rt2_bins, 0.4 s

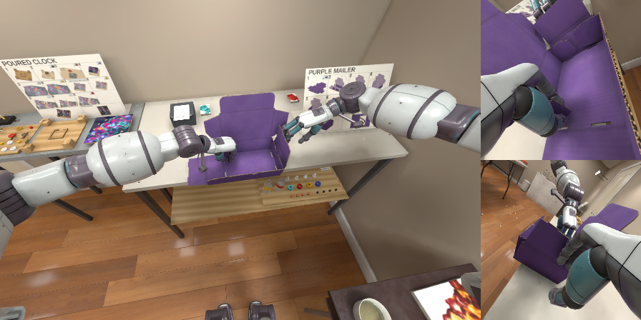R 654 -271 954, 3 32 -95, -9 94 32, 51, tips 21 22 153, 30 93 155, 6 94 154. L 633 16 874, 20 -6 -98, -46 87 -15, 0, tips 20 -50 152, 29 -67 155, 6 -67 155. Base. Head -4 53. Camera 138 -5 1511, 60 -4 -80, -7 -100 0

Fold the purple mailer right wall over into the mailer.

0 125 175 123 143 129 130 146 128 128 128 128 128 128 128 128 128 128 128 128 128 128 128 255 128 128 128 128 128 128 128 128 128 128 128 128 128 128
